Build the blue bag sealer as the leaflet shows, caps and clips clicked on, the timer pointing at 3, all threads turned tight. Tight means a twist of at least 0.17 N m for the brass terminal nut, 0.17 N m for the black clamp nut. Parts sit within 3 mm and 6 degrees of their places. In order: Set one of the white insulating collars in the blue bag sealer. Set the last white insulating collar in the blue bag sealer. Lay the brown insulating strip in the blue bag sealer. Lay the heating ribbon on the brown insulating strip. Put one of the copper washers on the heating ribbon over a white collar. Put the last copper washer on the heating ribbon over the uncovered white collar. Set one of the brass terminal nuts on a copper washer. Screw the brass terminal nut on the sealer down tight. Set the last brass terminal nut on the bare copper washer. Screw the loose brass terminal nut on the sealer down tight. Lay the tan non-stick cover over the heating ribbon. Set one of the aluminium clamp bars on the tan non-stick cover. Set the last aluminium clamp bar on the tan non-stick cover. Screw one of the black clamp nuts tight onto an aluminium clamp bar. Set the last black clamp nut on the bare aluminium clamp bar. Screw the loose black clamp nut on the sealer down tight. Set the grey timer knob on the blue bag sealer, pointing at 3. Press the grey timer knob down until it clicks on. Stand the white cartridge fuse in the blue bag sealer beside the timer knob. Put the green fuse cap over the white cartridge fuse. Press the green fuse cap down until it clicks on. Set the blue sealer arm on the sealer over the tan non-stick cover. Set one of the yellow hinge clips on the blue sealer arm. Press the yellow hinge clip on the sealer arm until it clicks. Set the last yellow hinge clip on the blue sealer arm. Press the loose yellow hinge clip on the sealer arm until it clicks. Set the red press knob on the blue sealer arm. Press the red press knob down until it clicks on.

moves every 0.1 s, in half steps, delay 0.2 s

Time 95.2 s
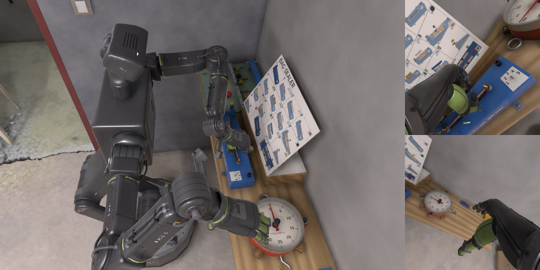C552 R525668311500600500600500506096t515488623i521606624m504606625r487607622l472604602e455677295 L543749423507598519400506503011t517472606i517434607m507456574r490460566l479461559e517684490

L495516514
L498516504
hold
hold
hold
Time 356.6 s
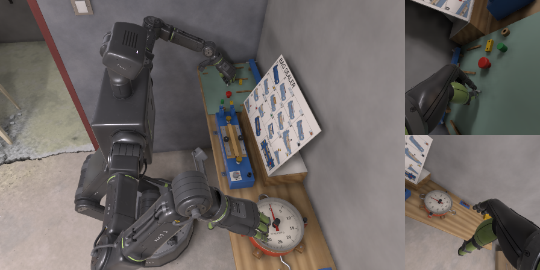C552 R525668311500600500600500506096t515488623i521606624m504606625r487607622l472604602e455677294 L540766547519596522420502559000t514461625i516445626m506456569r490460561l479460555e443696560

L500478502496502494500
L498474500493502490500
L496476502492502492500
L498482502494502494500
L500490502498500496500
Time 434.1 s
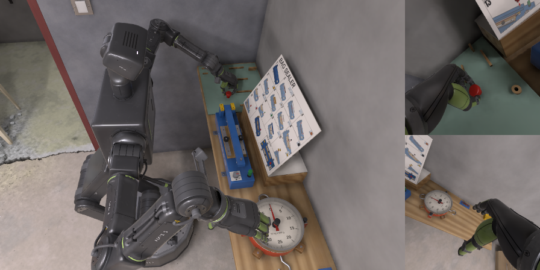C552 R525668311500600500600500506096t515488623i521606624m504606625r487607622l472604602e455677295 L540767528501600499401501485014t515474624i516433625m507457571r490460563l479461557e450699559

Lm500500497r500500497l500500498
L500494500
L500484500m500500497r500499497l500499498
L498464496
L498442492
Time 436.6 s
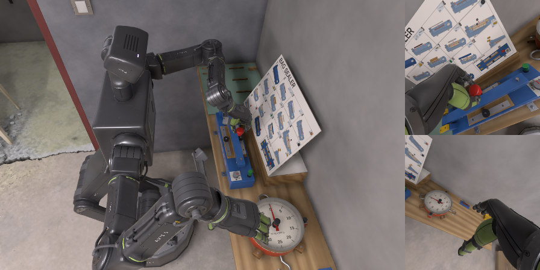C552 R525668311500600500600499506096t515488623i521606624m504606625r487607622l472604602e455677295 L544732433502600499401502485014t515474624i516433625m507455562r490457556l478459551e513691510

L503496414e511468412
L499502438e506494436
L498504464
L497520490
L498520502
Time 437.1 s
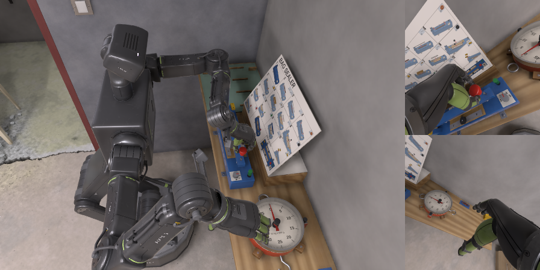C552 R525668311500600500600500506096t515488623i521606624m504606625r487607622l472604602e455677295 L545731410502600499401502485014t515474624i516433625m507455562r490457556l478459551e518685485

L498510504
hold
hold
hold
hold
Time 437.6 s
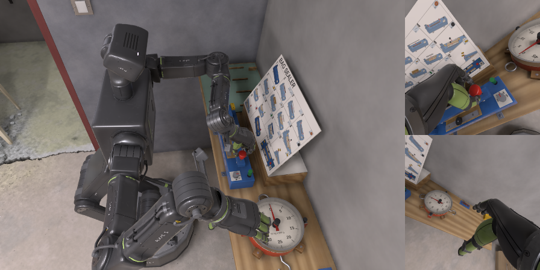C552 R525668311500600500600500506096t515488623i521606624m504606625r487607622l472604602e455677295 L545735409502600499401502485014t515474624i516433625m507455562r490457556l478458551e518688484

hold
L498496504
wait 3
L498502504
L498506504
L498506504
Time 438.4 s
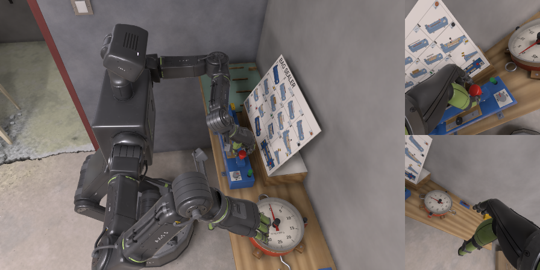C552 R525668311500600500600500506096t515488623i521606624m504606625r487607622l472604602e455677295 L545735410502600499401502485014t515474624i516433625m507455562r490457556l478459551e518688484

L496506504
L496510502
L498514502
L498512502
L498508502
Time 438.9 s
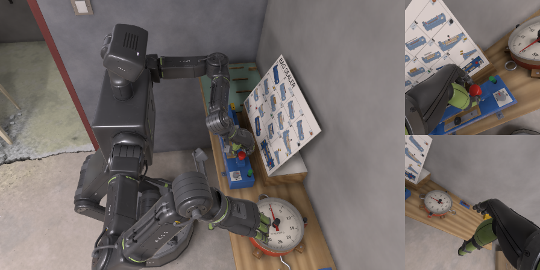C552 R525668311500600500600500506096t515488623i521606624m504606625r487607622l472604602e455677295 L544738410502600499401502485014t515474624i516433625m507455562r490457556l478458551e518689484

L498504502
hold
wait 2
Lt500493499i500507499
Lt500501500i500501500
Lt500502500i500498500
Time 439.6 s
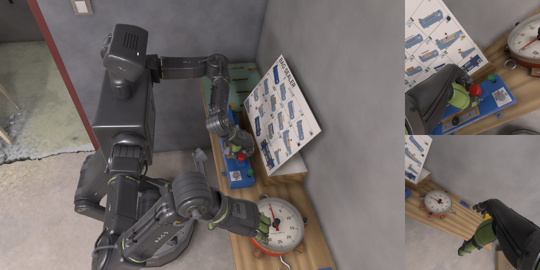C552 R525668311500600500600500506096t515488623i521606624m504606625r487607622l472604602e455677295 L545740410502600499401502485014t515474624i516433625m507455562r490457556l478459551e518691484

Lt500504500i501496500
Lt500503500
Li500497500m500500501
Lt500502500m500501505r500502504l500501504
Li499499500m500502507r500501503l500501503
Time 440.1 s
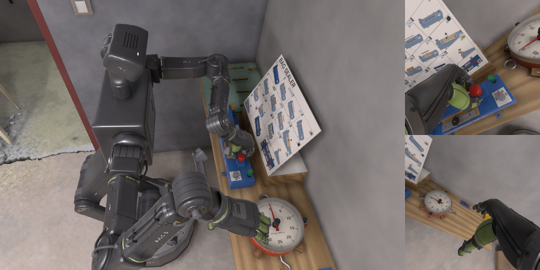C552 R525668311500600500600500506096t515488623i521606624m504606625r487607622l472604602e455677295 L544740410502600499401502485020t515478624i516429626m507455562r490457556l478459551e518691484

Lm500502507r500502507l501502506
Li500499500m499500506r500500504l500500503
Li500499500m499500505r500500504l500500503
Lr500500502l500500502
Lm500500502r500500502
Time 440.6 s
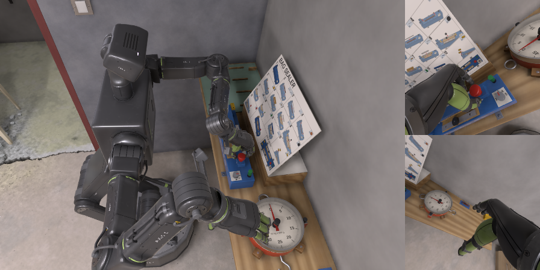C552 R525668311500600500600500506096t515488623i521606624m504606625r487607622l472604602e455677295 L545740410502600499401502485022t515479624i515428626m507457571r490459562l478460556e518691484

L498490502
L498478502r500501501l501500501
L492472502r500501501
L484474501
L474482499500500502500r500500501l500501501
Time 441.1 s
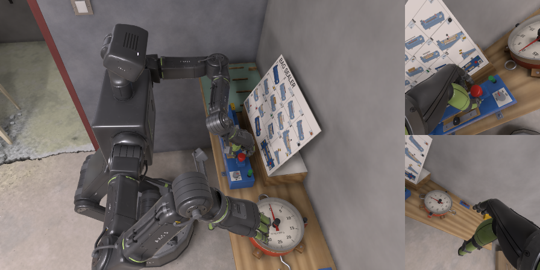C552 R525668311500600500600500506096t515488623i521606624m504606625r487607622l472604602e455677295 L544738410502600499401502485022t515479624i515427626m506457574r490459565l478460558e518690484

L468494496e499488486
L472506496e501498490
L482514501e501506490
L492518504e500508494
L496522506e500512496
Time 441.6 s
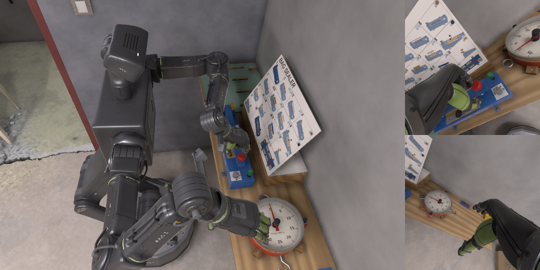C552 R525668311500600500600500506096t515488623i521606624m504606625r487607622l472604602e455677295 L538735409501600499401501485022t515479624i515427626m506457574r490460566l479461560e518688483

L494528508502500504500e502520502
L493534510e502522502
L493536510e500516498
Le500516496
L494530508i499501501
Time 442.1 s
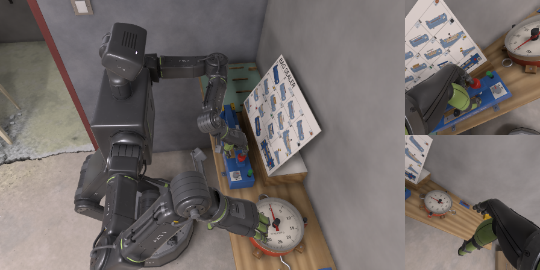C552 R525668311501600500600499506096t515488623i521606624m504606625r487607622l472604602e455677295 L538737409505600498401504485023t515479624i516426625m506457574r490460566l479461560e518689483

L498520506
L500506506i499503501
L502490504
L510480503
L522476503
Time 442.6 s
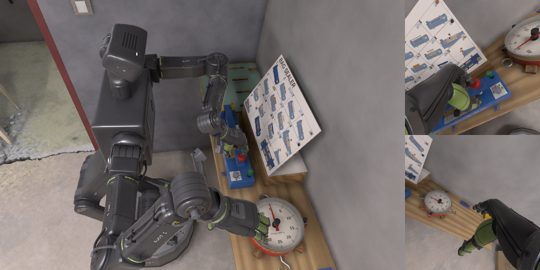C552 R525668311501600500600499506096t515488623i521606624m504606625r487607622l472604602e455677295 L538736409503600499401503485022t515479624i515426625m506457574r490460566l479461560e518688483

L526480505i500500499
L524486505
L516492505i500499500
L508496504
hold
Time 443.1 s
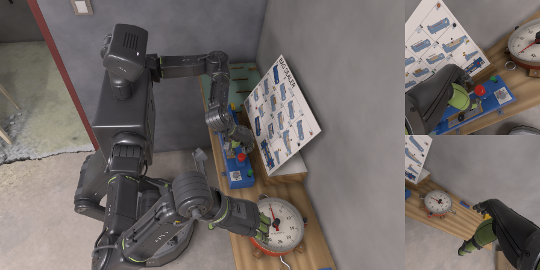C552 R525668311500600500600500506096t515488623i521606624m504606625r487607622l472604602e455677295 L543732410500600499401500485022t515479624i515428625m506457574r490460566l479461560e518687484

hold
hold
hold
L494484504t500506500i500495500
L489468511t500514500i500487500
L470458532e493458526
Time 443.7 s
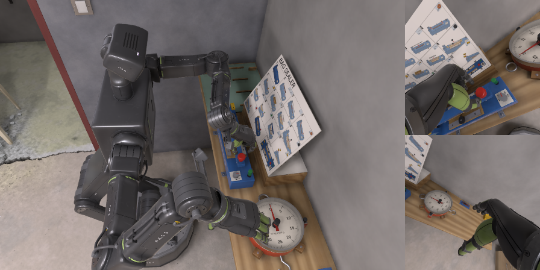C552 R525668311500600500600500506096t515488623i521606624m504606625r487607622l472604602e455677295 L544732410500600499401500485023t515480624i515426626m506457574r490460566l479461560e518687484

L451454553e483428549
L438450567e475420559
L434450572e467422562
L434452572e465438562
L438454567e461444558
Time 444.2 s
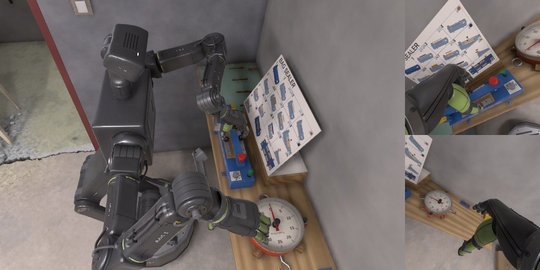C552 R525668311500600500600500506096t515488623i521606624m504606625r487607622l472604602e455677295 L534720422501600499401501485043t515493624i515414626m506457574r490460566l479461560e514673494

L451466551e463450546
L466482536e474468531
L481502519
L492516508
L498514502
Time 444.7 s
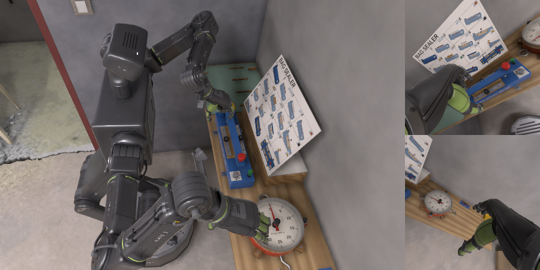C552 R525668311500600500600500506096t515488623i521606624m504606625r487607622l472604602e455677295 L521713436501600499401501485043t515494624i515414626m506457574r490460566l479461560e505659509

hold
hold
hold
hold
hold
hold
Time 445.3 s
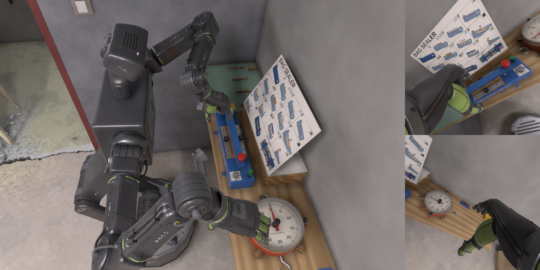C552 R525668311500600500600500506096t515488623i521606624m504606625r487607622l472604602e455677295 L521715436501600500401501485043t515494624i515414626m506457574r490460566l479461560e505660508

hold
hold
hold
hold
hold
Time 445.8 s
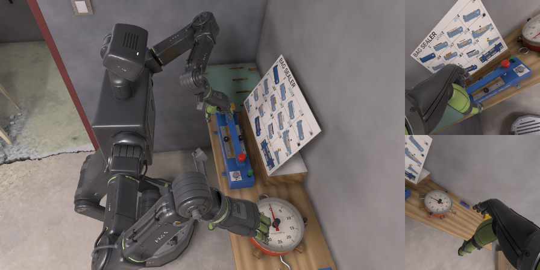C552 R525668311500600500600500506096t515488623i521606624m504606625r487607622l472604602e455677295 L521715436501600500401501485043t515494624i515414626m506457574r490460566l479461560e505660508

hold
hold
hold
hold
hold
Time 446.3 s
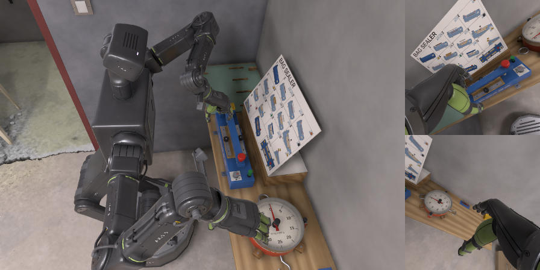C552 R525668311500600500600500506096t515488623i521606624m504606625r487607622l472604602e455677295 L521715436501600500401501485043t515494624i515414626m506457574r490460566l479461560e505660508

done
